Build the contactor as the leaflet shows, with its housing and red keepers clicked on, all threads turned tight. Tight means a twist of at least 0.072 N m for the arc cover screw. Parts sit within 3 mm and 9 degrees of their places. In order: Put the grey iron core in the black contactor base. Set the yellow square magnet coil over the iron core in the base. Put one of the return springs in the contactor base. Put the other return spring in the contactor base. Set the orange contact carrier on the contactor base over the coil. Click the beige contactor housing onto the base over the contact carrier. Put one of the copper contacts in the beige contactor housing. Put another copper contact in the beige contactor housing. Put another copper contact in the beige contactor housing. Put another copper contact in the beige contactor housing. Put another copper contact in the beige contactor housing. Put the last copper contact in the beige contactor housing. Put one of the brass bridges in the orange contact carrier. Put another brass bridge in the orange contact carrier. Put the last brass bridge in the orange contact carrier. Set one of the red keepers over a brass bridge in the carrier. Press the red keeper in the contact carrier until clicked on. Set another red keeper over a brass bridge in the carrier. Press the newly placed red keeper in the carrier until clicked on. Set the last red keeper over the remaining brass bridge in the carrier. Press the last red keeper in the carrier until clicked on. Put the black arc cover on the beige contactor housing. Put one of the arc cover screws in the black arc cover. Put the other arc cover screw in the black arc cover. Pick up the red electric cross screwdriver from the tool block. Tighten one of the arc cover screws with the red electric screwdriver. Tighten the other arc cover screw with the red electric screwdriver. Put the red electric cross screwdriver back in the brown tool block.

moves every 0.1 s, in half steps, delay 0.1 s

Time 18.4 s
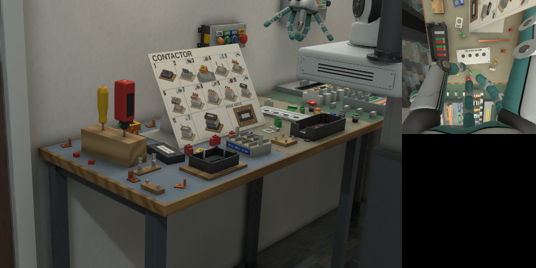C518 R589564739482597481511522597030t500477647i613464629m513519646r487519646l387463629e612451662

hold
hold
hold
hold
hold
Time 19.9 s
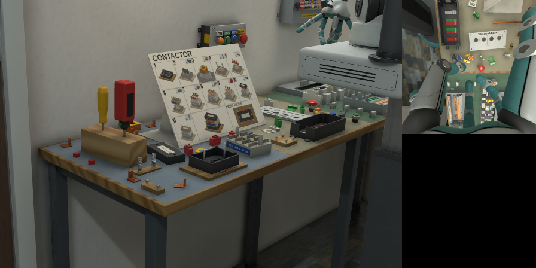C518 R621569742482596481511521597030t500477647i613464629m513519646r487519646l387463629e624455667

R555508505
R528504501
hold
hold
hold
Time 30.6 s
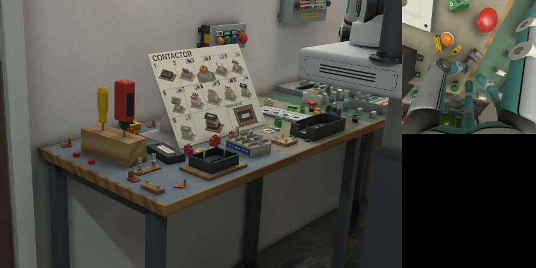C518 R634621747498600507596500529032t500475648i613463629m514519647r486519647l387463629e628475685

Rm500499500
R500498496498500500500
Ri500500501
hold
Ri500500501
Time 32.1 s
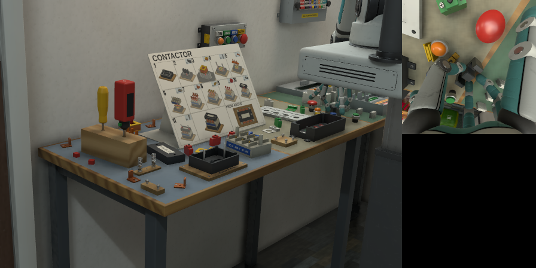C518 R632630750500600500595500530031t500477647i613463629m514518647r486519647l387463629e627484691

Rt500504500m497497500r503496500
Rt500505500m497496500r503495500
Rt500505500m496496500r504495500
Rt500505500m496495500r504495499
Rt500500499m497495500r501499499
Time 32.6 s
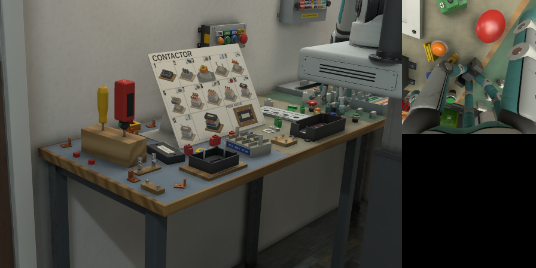C518 R632630750500600500595500530022t500481647i611464631m511515647r489515648l387463629e627484691

Rt500500499m496495499
Rt500507497i501500499m497496497r504494497l501500501
Rt500515493i499500501m494491493r508488493l503501503
Rt500518491i495501504m493489492r510486492l506502505
Rt500516491i493502506l507502506
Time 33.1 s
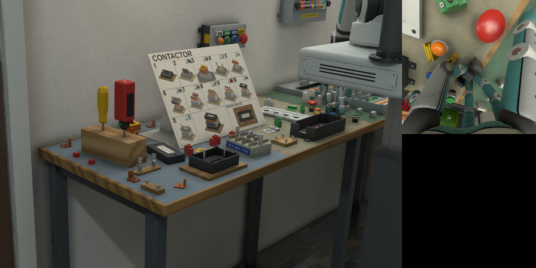C518 R633630750500600500595500530018t500482647i610464632m509513647r490514647l388463630e627484691

Ri493502505m492488492l506502505
Rt500516491i494502505r508486491l506502505
Ri495502504l506502505
Rt500517490i494502504m492487491r508485491l505502504
Ri498501501
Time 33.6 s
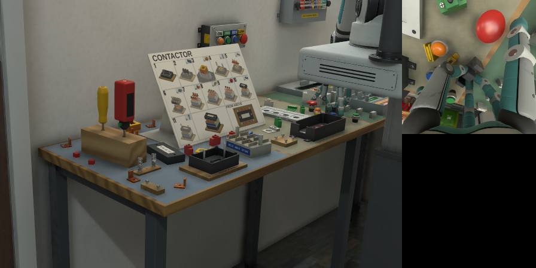C518 R632630750500600500595500530017t500483647i602467639m509512647r491514647l398466638e627484691

R500494498t500518490m491487491
R500488498t500518489i498501501r509485490
R500474498t500519489i495501503m491486490r509484490
R502458498
R497436494500498500500t500520488i496501502m491485490r510483489
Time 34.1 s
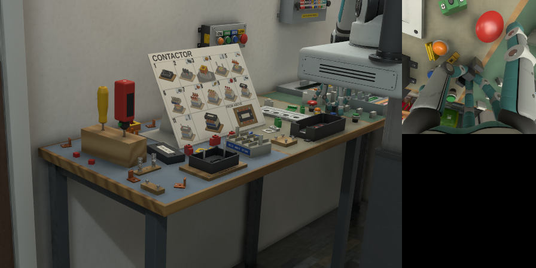C518 R632627750500600500595500530016t500483647i596469642m508512646r491514647l401468640e626481689

R493414489500496500500t500521487i498501501m490484489r511482488
R474424464500488500500
R447460431500476500500i498501501r510482488
R427488409500468500500
R422494403500466500500
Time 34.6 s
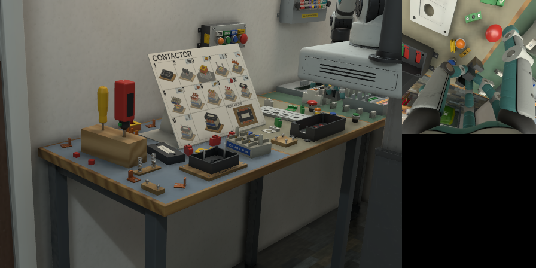C518 R627612742500600500592500539016t500483647i592470644m508512646r491513647l401468640e623468680

R424494403498466500500
R424494401498466500500
R424496403500466500500
R426496403500466500500
R426494403498466502500
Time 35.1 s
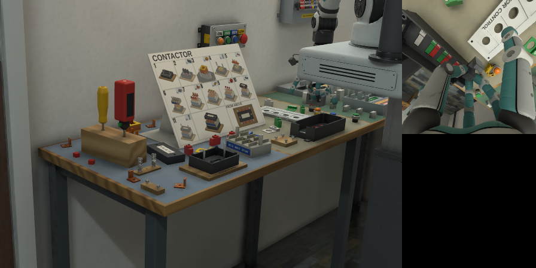C518 R606611716501600500575499566016t500483647i591470645m508512646r491513647l401468640e611458670

R424494403498466502500
R424494403498466500500
R424496403498464500500
R426496405498464502500
R426496405498466502500
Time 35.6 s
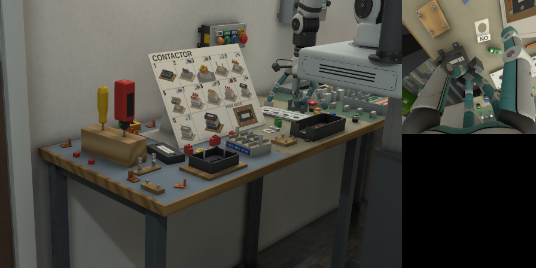C518 R585611690501600500549500587016t500483647i591470645m508512646r491513647l401468640e599452659

R424494403498466502500
R424494405500466502500
R424496405498466502500
R424496405498466502500
R424494405498466502500
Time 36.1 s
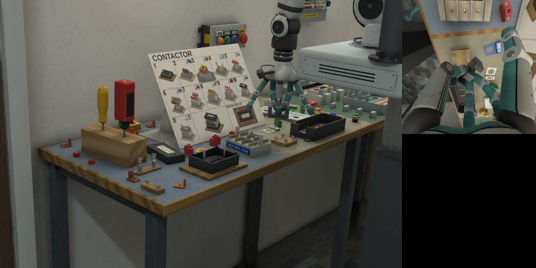C518 R565610664501600500519500598016t500483647i591470645m508512646r491513647l401468640e585450645

R424494405498466500500
R422494405498466500500i499500500m492483489r509485490
R422494405498466502500
R424496405498466502500
R422496405498466502500t500522487i499500500m494482489r509487491
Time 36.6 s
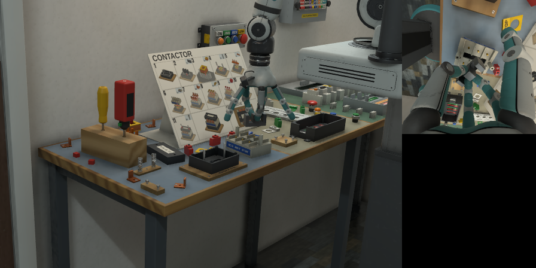C518 R544609638501600500487500599014t500483646i590471645m507512646r491510646l401468640e574450628

R422494405496466502500
R422494405496466502500
R422494405498466500500
R422494403498464500500
R438516422498472502500
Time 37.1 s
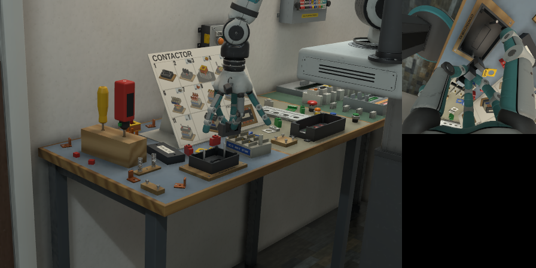C518 R524609613501600500456501590014t500483647i589471645m507512646r491510646l401468640e566454613

R466554459498486502500t500522486m494481488r509488491
R489574487498494500500
R498564500
R502540502
Rm495481488
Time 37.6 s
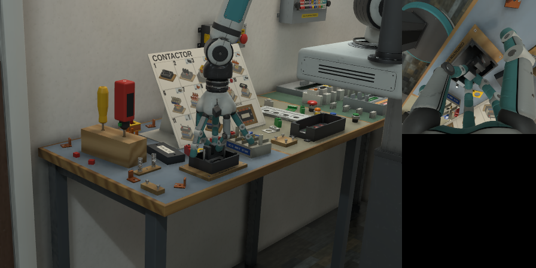C518 R515622601501600499443501582014t500483647i589471645m507512646r492510646l401468640e554465606

R502500500
hold
hold
Rm495480488r508488492
hold
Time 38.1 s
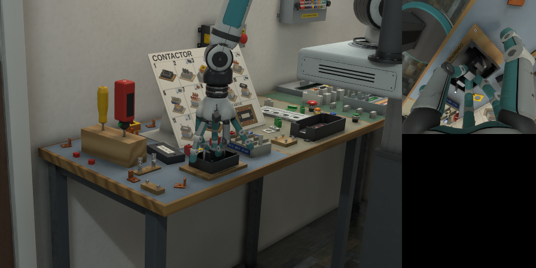C518 R515624601501600499444501583014t500483647i589471645m508512646r492510646l401468640e552467606

hold
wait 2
R504496504
Rt500522485m495480488r507489492
hold
hold
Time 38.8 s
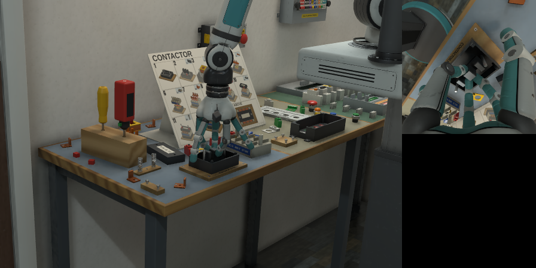C518 R515624602501600499444501583014t500483647i589471645m508512646r492510646l401468640e553467606

R505496506498500500500
R507496511496500500500
R505496510
R502498504m496479488r507490493
hold
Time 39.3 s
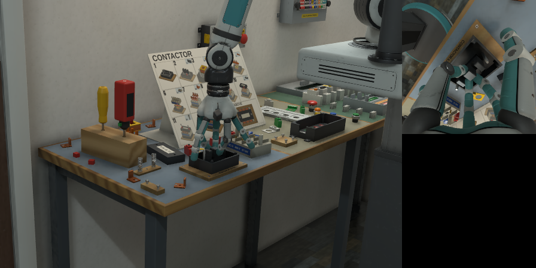C518 R515624603501600497444503583014t500483646i589471645m508512646r492510646l401468640e553466608

hold
hold
Rr505489494
hold
hold
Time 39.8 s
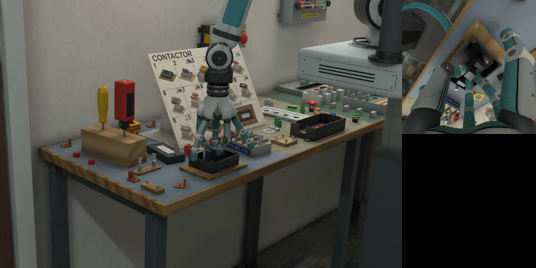C518 R515624603501600497444503583014t500483646i589471645m509511646r493511646l401468640e553467608

R504496500500502500500
R504498498502504500500
R504500498502504500500
R502504500
R502506500
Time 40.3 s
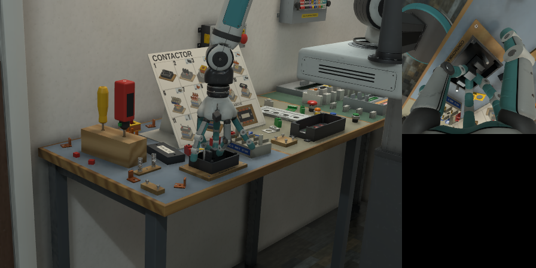C518 R516625603501600498446502584014t500483646i589471645m509511646r493511646l401468640e552467607

R502508500t500523485r504490494
hold
hold
hold
Rt500518489m494486491r503493496
Rt500506497m499494498r501497499
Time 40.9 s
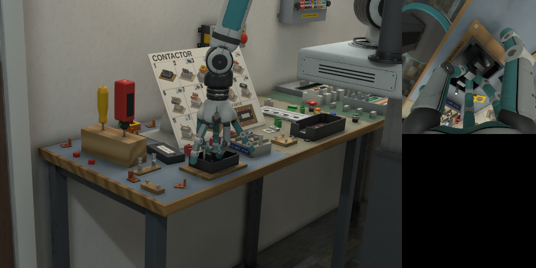C518 R515626603501600498446502584014t500483646i589471645m509511646r493511646l401468640e551468607

Rt500499500m501500500r500501500
Rm501500500
Rt500500499m501500499r499500499
Rt500500499m501500499r499500499
Rt500498499m502502499r497502499
Rt500494500i508498496m505506500r493507500l496499497
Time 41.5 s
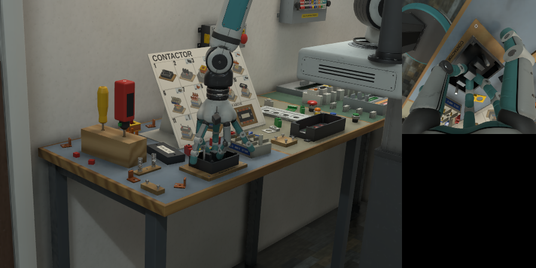C518 R515626603501600498446502584019t500480647i589471645m510514646r492513646l401468640e551468607

Rt500490500i513496493m506509500r490511500l494498496
Rt500489500i513496492m507510500r487514500l490497491
Rt500490500i513496491m507510501r488514500l491497493
Rt500493500i511497492m506508501r494508501l492497493
Ri508497494r499502501
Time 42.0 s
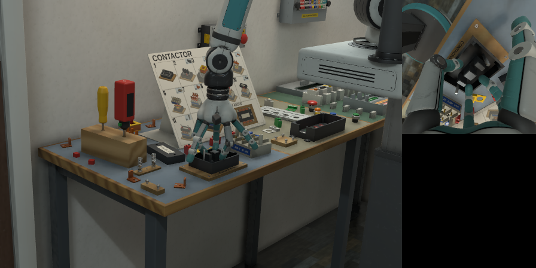C518 R515626603501600498446502584050t500467646i606466635m518524646r478529646l391465633e551468607

Rt500496501i505498496m504506501l497499497
Rt500496501m504506501
Rt500495501i501500499m504507501
Rm504508502
Rt500494502
Ri502499498m504509503
Rm505509503
R502494502t500493502m505510503
R502468502i501500499m505511503
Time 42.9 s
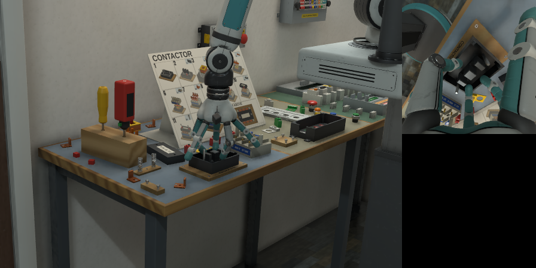C518 R516626603501600498446502584052t500466646i612463630m520526645r478529646l387463629e551468607

R496440504500498500500t500493502m505511503
R476434526506482495500t500499500m501502500
R451444551513464491500t500503499m498495499
R429464571517454486500t500504499m497494499
R421480576516450482500
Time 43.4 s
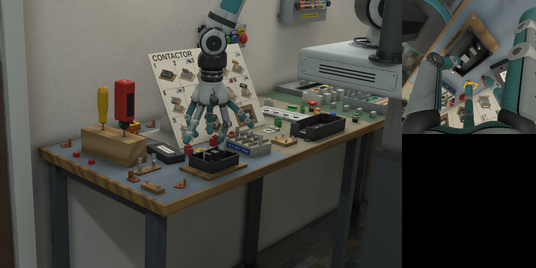C518 R510613609504600503435501576062t500461647i611464631m524534647r478529646l387463629e557462610

R432488567515456485500
R450490549511468489500
R476494526505482493500
hold
hold
